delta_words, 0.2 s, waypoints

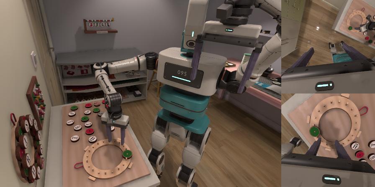R -107 659 640, 0 100 0, -97 0 26, 61. L 237 209 456, 0 100 0, -82 0 57, 128. Base. Camera 745, 2 49 87, 100 -4 0

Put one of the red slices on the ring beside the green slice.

R left 44 away 32 cw 3 L right 0 B500500500
